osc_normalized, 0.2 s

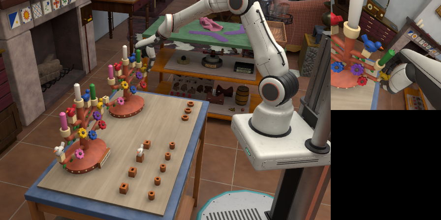R 526 -543 176, 4 -1 -100, 80 -60 3, 29, tips 21 42 176, 33 92 178, 9 92 177, -14 59 83, -31 57 75. Base. Camera 669 1028 879, -14 -84 -52, -99 15 3

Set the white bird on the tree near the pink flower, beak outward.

[-0.007, 0.001, 0.169, 0.000, 0.000, 0.000, 0.51, -0.001, -0.010, 0.000, 0.006, 0.013, 0.000, 0.000, 0.000, 0.000, 0.001, -0.006, 0.043, 0.007, -0.008, 0.024, 0.000, 0.000, 0.000]
